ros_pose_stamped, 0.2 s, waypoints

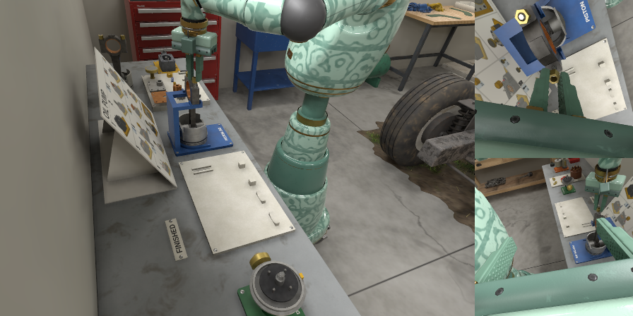R 365 -49 450, -17 90 -40, 98 21 6, 110. L 479 247 246, 0 0 -100, -91 41 0, 13. Base. Camera 460 1061 612, -12 -77 -63, -99 9 8
right_pose: {position: {x: 0.3649, y: -0.0486, z: 0.4500}, orientation: {x: -0.512, y: -0.660, z: -0.363, w: 0.413}}
right_gripper: {position: 0.1100}
left_pose: {position: {x: 0.4793, y: 0.2468, z: 0.2457}, orientation: {x: -0.542, y: 0.841, z: 0.000, w: 0.001}}
left_gripper: {position: 0.0133}
base: {forward: 0.0000, left: 0.0000, turn_left: 0.000}

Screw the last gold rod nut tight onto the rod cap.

right_pose: {position: {x: 0.3647, y: -0.0488, z: 0.4501}, orientation: {x: -0.512, y: -0.660, z: -0.363, w: 0.413}}
left_pose: {position: {x: 0.4794, y: 0.2464, z: 0.2330}, orientation: {x: -0.530, y: 0.848, z: 0.000, w: 0.004}}
left_gripper: {position: 0.0004}
